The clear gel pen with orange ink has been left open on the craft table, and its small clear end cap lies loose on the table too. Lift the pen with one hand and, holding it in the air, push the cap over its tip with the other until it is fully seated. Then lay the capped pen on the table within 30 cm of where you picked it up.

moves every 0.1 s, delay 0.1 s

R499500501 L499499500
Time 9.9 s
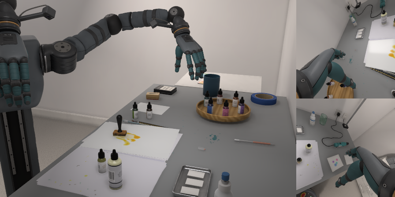C519 R426550413500600500540500408096t515488623i521606624m504606625r487607622l472604602e352502414 L532563510500600500460500591096t515512623i521394624m504394625r487393622l472396602e463524552

Lm500502500
R498500500 Li498500500m500519499r500511501l500502501
L498500501i496500500m500544485r500542494l502524507
Li495500500m502555462r502563467l506554496
Lm502541456r503551448l507561468
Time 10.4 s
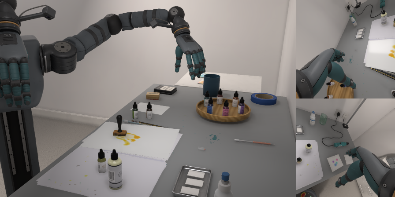C519 R426550413500600500540500408096t515488623i521606624m504606625r487607622l472604602e352502414 L532563510500600500460500591086t515512623i518395624m504428617r487422620l473411608e463524552

Li498500500m502518469l505539455
Ll501511465
Lm500501494l500499484
Lm500500495r500500495l500499494
Rm500498500 Ll501500497
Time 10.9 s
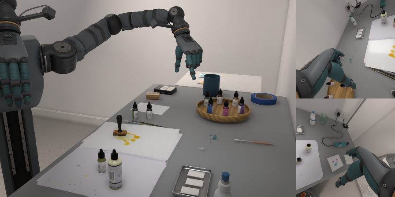C519 R426550413500600500540500408096t515488623i521606624m504606625r487607622l472604602e352502414 L532563510500600500460500591072t515512623i516395624m506457577r490460570l478461562e463524552

Ri498500500m500481499r500489501l500498501
Ri496500500m500456485r500458494l502476507
Ri495500500m502445462r502437467l506446496
Rm502459456r503449447l507439468
Ri498500500m502482469r502476456l505461455
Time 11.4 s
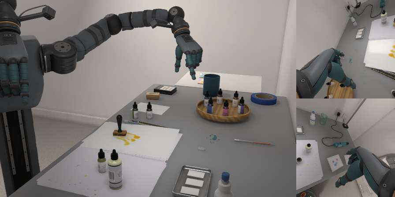C519 R426550413500600500540500408076t515488623i517605624m505553600r488550603l476563606e352502414 L532563510500600500460500591072t515512623i516395624m506456574r490460567l479461560e463524552

Rr501496479l501488464
Rm500499494l500500486
Ri500499500m500500495r500501495l500501493
R500500501501501499500t500506501i500494501r500501496 L500501500499498499500t500494501i500505501
R502501502503502499500t500511501i500489501 L503504499497495498500t500489501i500511501
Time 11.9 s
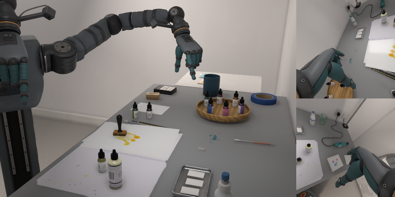C519 R426550413500600500540500408071t515488623i516604624m506544575r490540568l478538561e352502414 L532564510500600500459500591072t515512623i516395624m506456574r490460566l479461560e463524552

R505502503506504498500t500512501i500486498 L506507499495491496500t500488501i500511501
R508503503509506497500t500511499i499486492 L509511498493488494500t500489499i499512496
R509504503510506496500t500511494i500486485 L510512498491486494500t500489493i500513487r500499500
R509504504510506496500t500513485i501488485 L511513497491486494500t500487486i501514483
R509504504510507496500t500511484i501490491 L511513497492486493500t500489484i501511487
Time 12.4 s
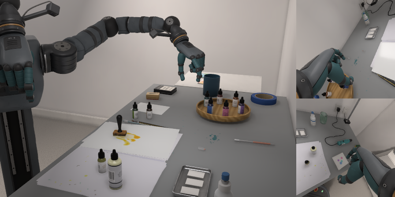C519 R431552415506599514532512406040t515507621i515580614m506544574r490540566l478539559e354504412 L538569509509599488442515580041t515493621i515417617m506456574r490460566l479461560e459527556

R509504504509507496500t500509488i501490497 L511513497492485493500t501491488i501510494
R508504504509506496500t501511495i501489500 L510513498492485493500t501489494i501510499
R508504503510506496500t502510498i501495500 L510513497492486493500t501490498i500505500
R509504503510507497500i500499500 L511513496491486494500t501490500i501505500
R509504504510507497500t500504498i501494497m500500499r500500499l501500499 L511513497491486494500t500498500i500503499r500500499l500500499
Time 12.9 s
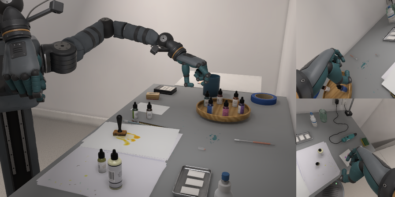C519 R437554418515594531521528406016t517524607i517567608m506544574r490540566l478539559e358508410 L545577506526594478426534558017t517476606i517431608m506456574r490460567l479461560e456528558

R509505504510506496500t499496500i500497500m501500500r500501500l501500500 L511513496492486493500t500495498i502511496m500500498r500500497l500500498
R508505504510506496500t500501500m500500501r500501500 L511513496492486493500t500503500i500502500m500500501r499500500l500500499
R508504504510507496500t501503501m500500501r500500501l500500501 L510513496492485494500t501499500i500500501m500500501r500500501e515491487
R509504504509507496500t501504500 L510512496492485494500t501496499i501504500m501500500r500500501e517497488
R508504504509506496500t500504499i501495498m500500499r500500499l500501500 L510511496492484495500t501486495i502513494m500500497r500500497l500499498e518501488
